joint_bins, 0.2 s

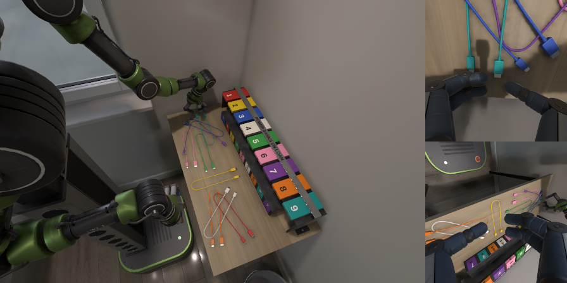R joints -4 -46 136 -9 -79 -77, 231 -156 176, 24 53 -81, 0 84 54, 25, tips 0 -22 130, 12 21 130, -12 21 130. L joints 20 17 57 -15 -110 -23, 451 386 21, 2 0 -100, -100 3 -2, 25, tips 0 22 129, 12 -21 130, -12 -21 130. Torso joints 782. Base. Camera 260 -436 910, 20 54 -82, 95 -33 1

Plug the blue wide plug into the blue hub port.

129 128 128 128 128 127 52 128 128 128 128 128 128 128 128 128 130 133 112 129 137 130 51 128 128 128 128 128 128 128 128 128 128 128 128 128
